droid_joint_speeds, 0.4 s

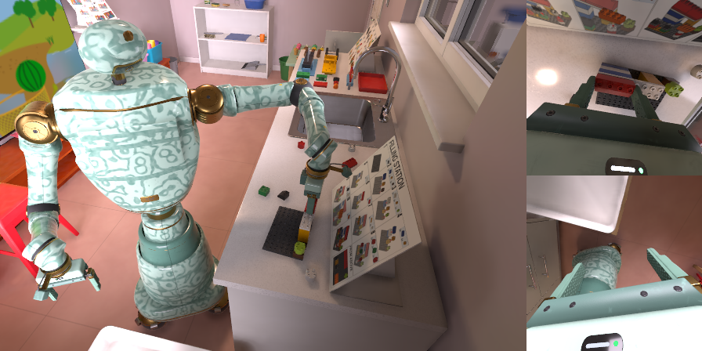R joints 10 21 -15 117 142 149 143, 361 -242 334, 0 0 -100, 0 -100 0, 110. L joints 57 94 -57 108 122 -100 102, 358 509 520, 1 0 -100, 83 -56 1, 63. Torso joints 348. Base. Camera 965 169 1196, -74 21 -64, 27 96 1

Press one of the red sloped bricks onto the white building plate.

[-0.01, 0.00, 0.01, 0.00, 0.00, 0.00, 0.00, 0.00, 0.01, 0.00, 0.02, 0.00, 0.03, -0.05, 0.03, 0.33, 0.001, 0.000, 0.000, 0.000]
